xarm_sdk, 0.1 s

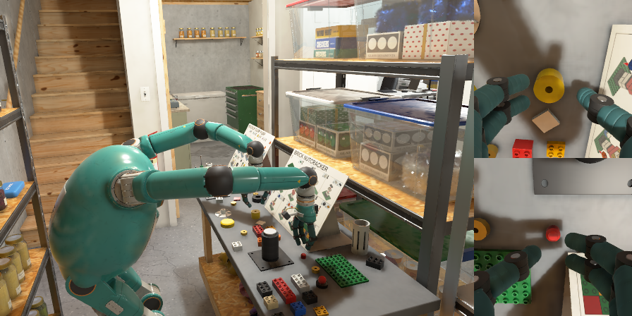R 605 -418 56, 0 1 -100, -9 100 1, 22, tips 0 -20 145, 12 19 146, -12 19 146. L 563 -44 66, -1 2 -100, 100 1 -1, 45, tips 0 32 146, 12 -30 147, -12 -30 147. Base. Camera 80 -1427 683, 27 92 -27, 96 -29 -3
right.set_servo_cartesian([604.8, -418.0, 56.4, 179.6, 0.1, -174.7])
right.set_gripper_position(150)
right.move_thumb(0.0, -20.0, 145.0)
right.move_index(11.5, 19.3, 146.5)
right.move_middle(-11.5, 19.3, 146.5)
left.set_servo_cartesian([562.7, -44.4, 66.4, -179.4, -0.9, 90.4])
left.set_gripper_position(305)
left.move_thumb(0.0, 32.0, 145.6)
left.move_index(11.5, -30.3, 146.5)
left.move_middle(-11.5, -30.3, 146.7)
base.move(0.0, 0.0, 0.0)

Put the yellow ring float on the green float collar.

right.set_servo_cartesian([604.7, -417.8, 56.5, 179.6, 0.1, -174.7])
right.set_gripper_position(151)
right.move_thumb(0.0, -20.3, 145.1)
right.move_index(11.5, 19.7, 146.6)
right.move_middle(-11.5, 19.7, 146.6)
left.set_servo_cartesian([563.4, -51.5, 62.4, -179.7, -0.7, 90.4])
left.set_gripper_position(306)
left.move_thumb(0.0, 32.0, 145.7)
left.move_index(11.5, -30.6, 146.5)
left.move_middle(-11.5, -30.6, 146.8)
base.move(0.2, -0.2, 0.0)
